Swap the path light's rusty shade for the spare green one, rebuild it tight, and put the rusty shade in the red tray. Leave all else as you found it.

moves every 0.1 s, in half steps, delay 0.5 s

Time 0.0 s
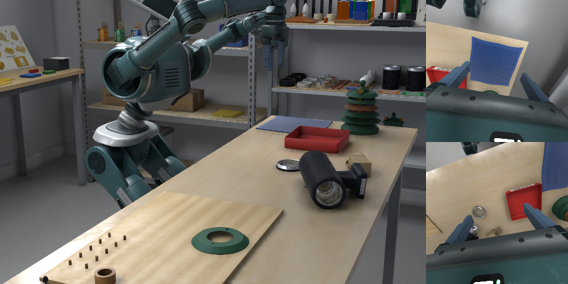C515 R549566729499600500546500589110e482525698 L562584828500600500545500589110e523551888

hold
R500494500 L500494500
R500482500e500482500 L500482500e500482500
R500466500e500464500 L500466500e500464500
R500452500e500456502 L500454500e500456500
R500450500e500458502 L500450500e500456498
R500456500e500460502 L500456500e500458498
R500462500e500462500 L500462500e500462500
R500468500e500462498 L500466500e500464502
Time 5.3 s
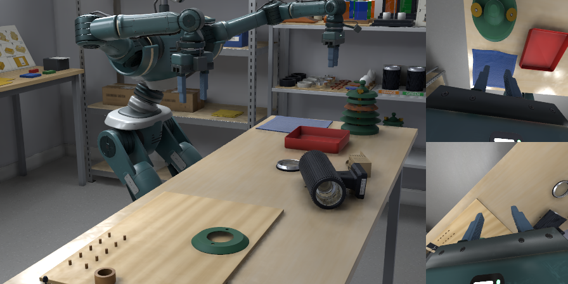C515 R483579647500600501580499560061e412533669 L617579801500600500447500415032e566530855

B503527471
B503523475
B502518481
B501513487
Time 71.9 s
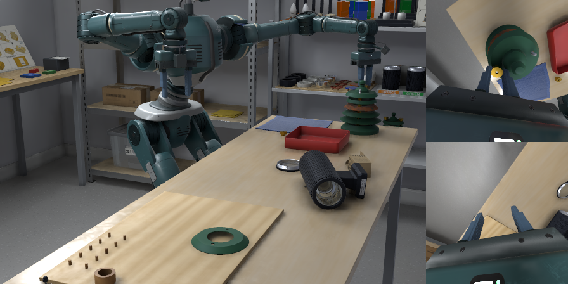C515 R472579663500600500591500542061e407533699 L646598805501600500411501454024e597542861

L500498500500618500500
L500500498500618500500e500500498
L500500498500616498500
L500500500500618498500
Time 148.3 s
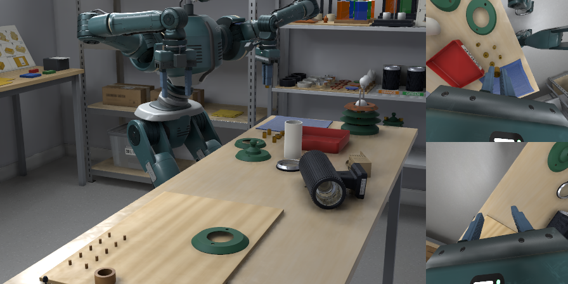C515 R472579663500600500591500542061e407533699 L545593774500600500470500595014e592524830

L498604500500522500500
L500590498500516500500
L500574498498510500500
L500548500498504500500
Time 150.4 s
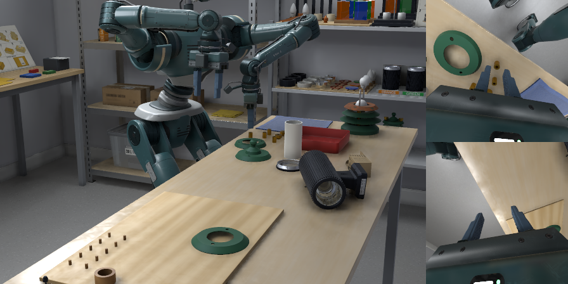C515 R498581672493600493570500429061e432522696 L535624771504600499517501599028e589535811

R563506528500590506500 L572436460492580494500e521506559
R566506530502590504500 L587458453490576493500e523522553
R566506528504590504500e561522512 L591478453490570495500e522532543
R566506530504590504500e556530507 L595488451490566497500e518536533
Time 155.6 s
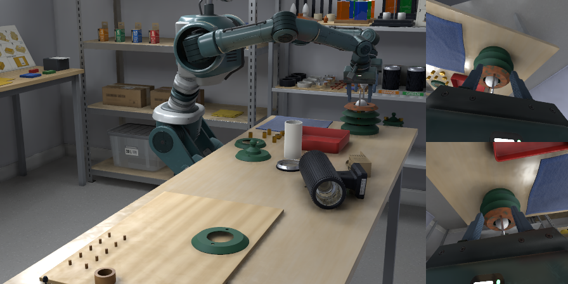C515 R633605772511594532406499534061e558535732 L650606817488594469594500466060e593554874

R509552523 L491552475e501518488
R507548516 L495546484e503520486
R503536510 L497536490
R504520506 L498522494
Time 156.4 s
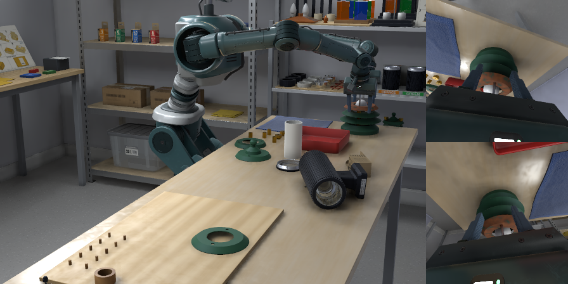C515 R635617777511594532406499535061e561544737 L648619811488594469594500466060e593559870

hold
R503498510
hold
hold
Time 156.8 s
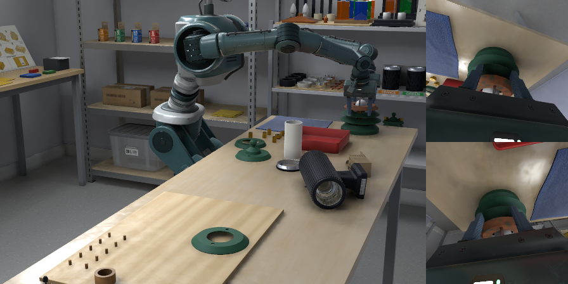C515 R636619779511594531406499534061e562545739 L647620810489595469594500466060e593560870

R503482510 L495482488
R503466510 L495466488
R503450510 L493452488
R503444510 L493444490
R503438510 L495440490
R503438510 L495440488e498466496
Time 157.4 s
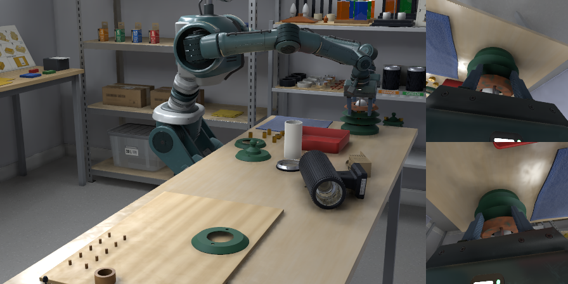C515 R636618779510594531406499534061e562545739 L647619810489595470594500466060e593559870

R504438508 L493440488
R501438510 L491438489
R491438516504500498500 L480440495498500502500
R479444521504496498500 L464444502498498502500
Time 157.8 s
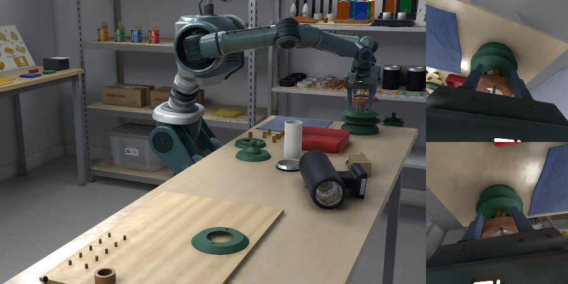C515 R636608779511594531406499534061e561539739 L647609810489595470594500466060e593554870

R456464530502492500500 L437464512498494502500
R434486536502490500500 L413486523498490502500e482486595
R425496542502488498500 L402498526498490502500e474490597
R423498542502488498500 L400498528498490502500e469496590
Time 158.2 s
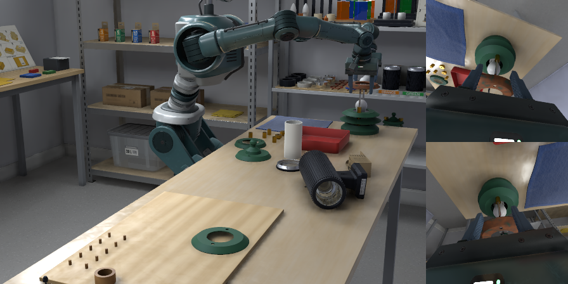C515 R635594780511594531406499533061e559532738 L646595810489595470594500467060e592547872

R423498542504486500500 L400500528498490504500e467498578
R426498540504486500500 L402500528498490504500e466496568
R426504540502486500500 L402506526498488504500
R428512540502486500500 L406516527500488502500
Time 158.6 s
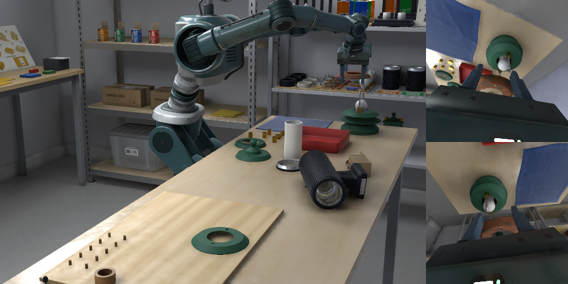C515 R622589785508594532403500526061e553522732 L631591816493595469597499475060e588544891

R440534535502490500500 L423536522500492502500
R452556529502492500500 L439558514498496502500
R471574520 L461576508
R487584513 L480586499498502502500e498528508
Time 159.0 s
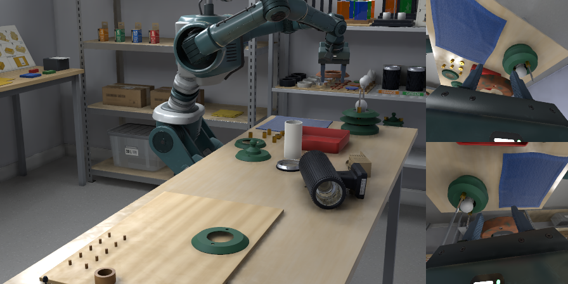C515 R605590792504594533401499515061e548516728 L611591824496595468599500486060e580544908

R498586508 L492588494e506526494
R500588508 L494588494e508530492
R500586508e516524509 L496588494e509532490
R502586508e525550513 L496588494
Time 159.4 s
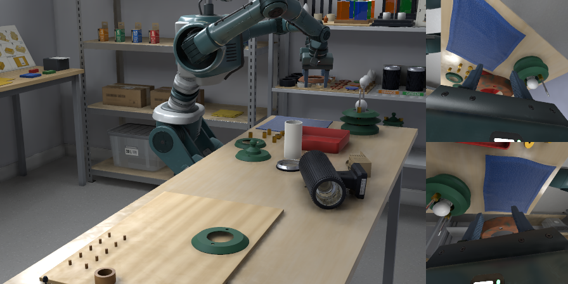C515 R595600797502594533400499509061e549517729 L599601828498595468600499492060e575549916

R502580508502500498500e523556509 L498580494
R502570508e519546513 L496570492
R500546508 L496546492
R502524508 L496524494
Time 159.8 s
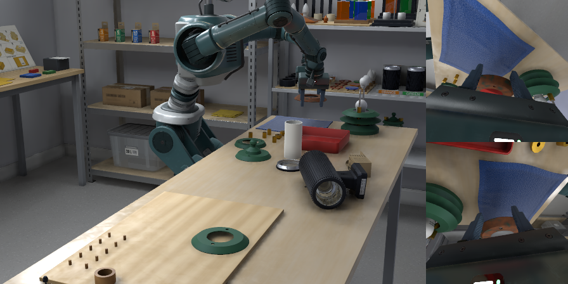C515 R594619797502594533400499509061e555526732 L597620828497595468600500492060e576555915

R502510508 L498510494
R502502508502500500497
R502502508502500500496
hold
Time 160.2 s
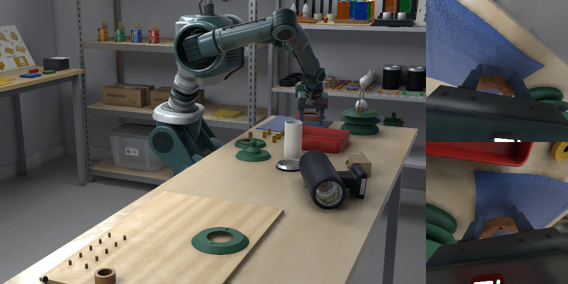C515 R594636797502594533400499509061e559536733 L597637829497595468600500491060e577561913

hold
hold
R502500506490500499500 L498502496510502501500
R500502502478500501500 L498502498522502499500
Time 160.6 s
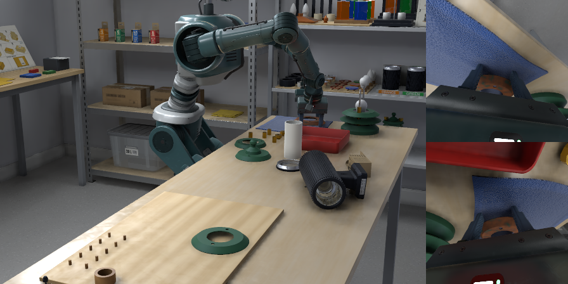C515 R594638797502594533400499509058e559537733 L597639829497595468600500492060e577561913

R500502500474500502503 L498504500526502498500
R500502500476500503500 L498504502524502497500
R500502498482502501500 L500504504518500499500
R500500494488502501497 L500502506512500499500
R500500492 L499502510
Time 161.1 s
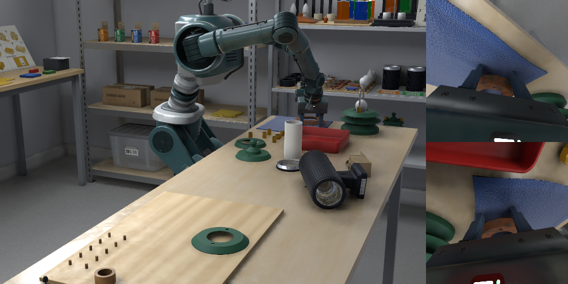C515 R594638797502596528400500509058e560534739 L597639829497596474600501492060e580560910

R501500490 L501502512
hold
hold
R500492498498500500500 L500494502502500500471
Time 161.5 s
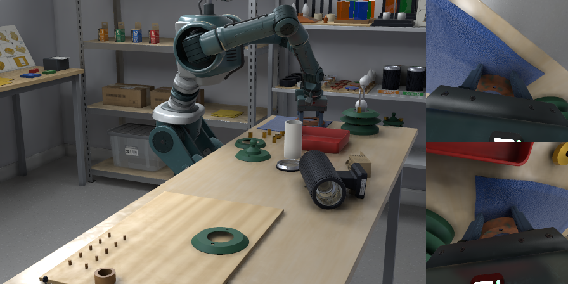C515 R594638796501599512400499509060e560531748 L597639829499599489600500492060e584559904

R499454490488500501503 L501460512512500499500
R499414482480500503500 L503420518520502497500
R499394484486500501500 L501400512516504499500
R497392488 L500400504506504500500
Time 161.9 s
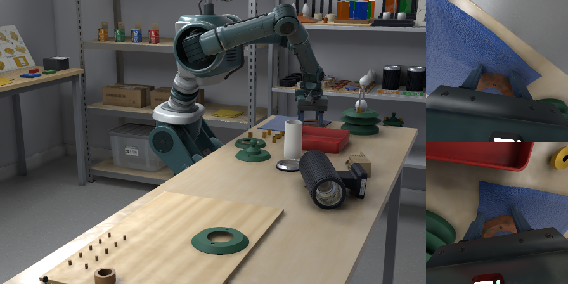C515 R594638795500599510400499509058e560531747 L597639831499600490600500491060e583559905

R495394480498500500500 L500402498502506500500e494452504
R494396470 L500404494502506500500e496452498
R491406455 L505408480500506500500e503460482
R487414441 L512412465500508500500e510460467
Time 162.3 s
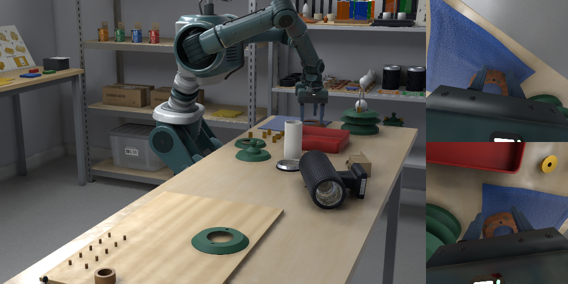C515 R594625792499600501400499509061e556519748 L598627834500600500600500491032e583552904

R484428425 L517424447500508500500e517462447
R481442413e448486421 L522440431500508500500
R477456405e451506407 L527458417500506500500
R478472401e454526399 L529476410500506500500
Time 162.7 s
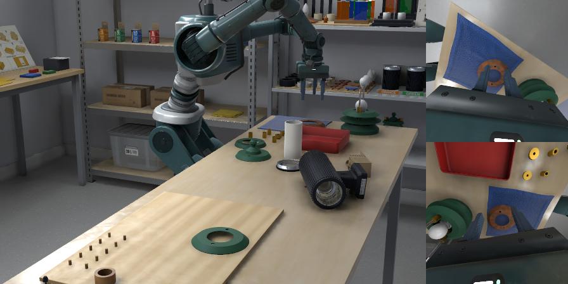C515 R592599785500600500400500509061e546507740 L598603832500600501599500486031e583542904

R478484397e454540399 L529490408500506500500
R478492395e451548405 L530498406500506500500
R476496394e447552415 L530500406498506498500
R476500394e444554425 L531502408498506498500
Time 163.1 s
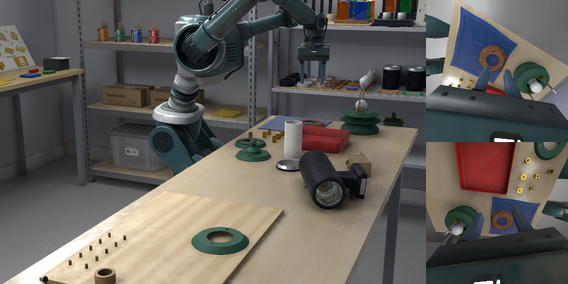C515 R588585766500600500400500509061e534503722 L603589817500600501598500480031e587535889

R478502395e443548439 L531502408
R478500393e443548447 L529502412500504500500
R476500394e445548455 L517502447
R476500394 L507500482498502498500
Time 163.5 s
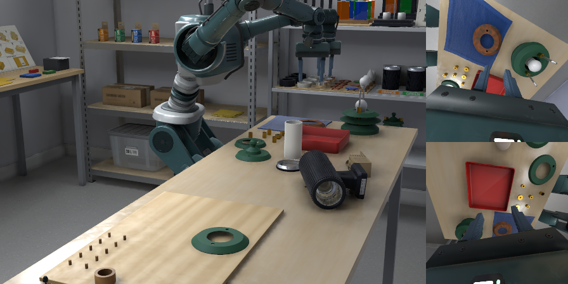C515 R583582746500600500400500509061e522513701 L609587799499600502597501476031e590534867

R478498397
R478498395 L502500502
R478500393
R480500401
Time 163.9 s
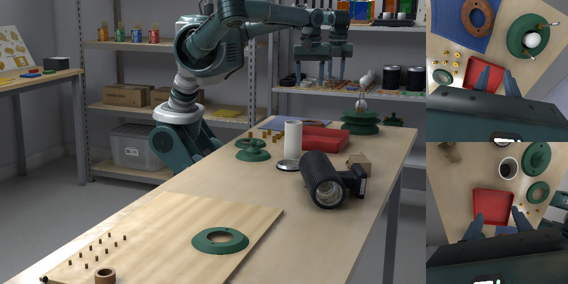C515 R577583719499600501400499509061e509525688 L615587779499600502596501473031e588536848

R485500441
R495500482
R502500500
hold
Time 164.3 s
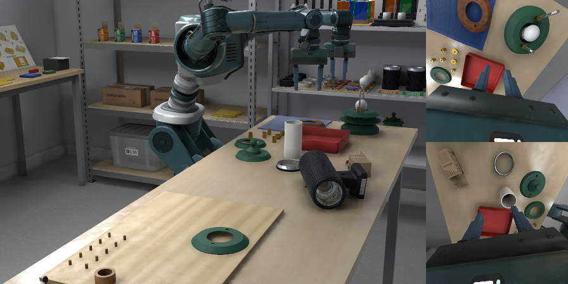C515 R572583695500600501400500509061e498532683 L616587779500600501596500472031e588536848

hold
hold
hold
B500499500
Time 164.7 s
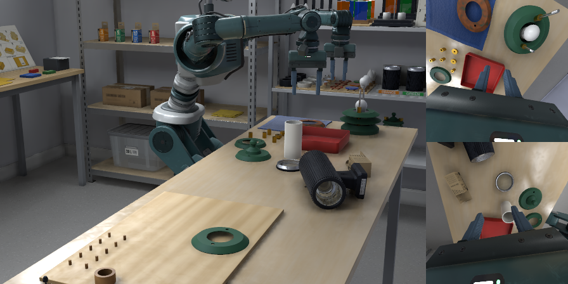C515 R570583688500600501400500509061e496534682 L616587779500600501596500472031e588536848

B500497500
B499495499
B499494499
B499493499
B499491499
B498490499
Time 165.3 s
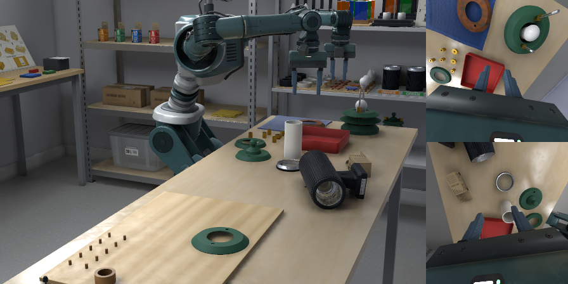C515 R570583688499600500400499509061e496534681 L616587779500600501596500472031e588536847

B498488499
B498487499
B498486499
B498484499
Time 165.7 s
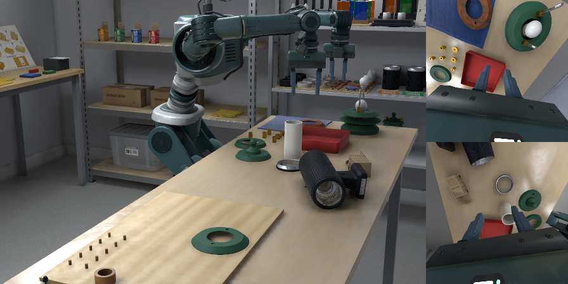C515 R568583684499600500400499509061e494534678 L614587775500600501596500472031e587536844

B497483498
B497481498
B497480498
B497479498
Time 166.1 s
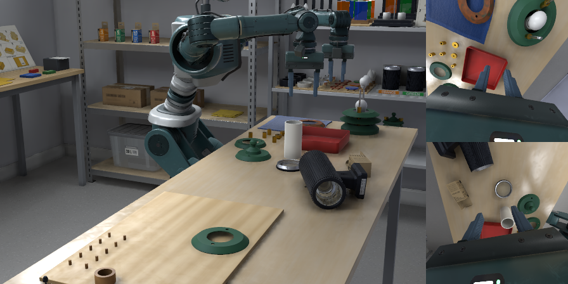C515 R566583678499600500400499510061e491534673 L612587769500600501596500472031e585536839

B496478498
B496476498
B496475497
B496474497
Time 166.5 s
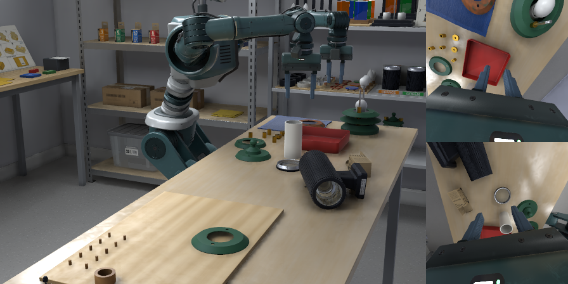C515 R561583670500600500401500510061e487534665 L608587761500600501596500471031e582536830

B496473497
B496472498
B496471497
B496470497
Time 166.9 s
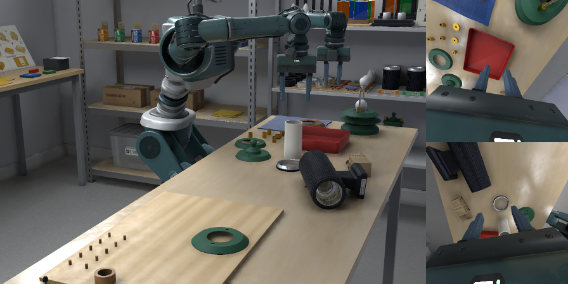C515 R557583662500600500401500511061e482534655 L604587752500600501596500471031e577536820

B495469497
B495468497
B495467497
B495466497
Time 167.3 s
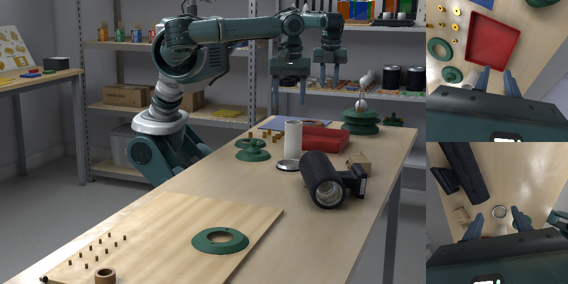C515 R550583648500600500401499512061e476534644 L598587738500600501595500470031e573536807

B495465496
B494465496
B494464497
B494464497
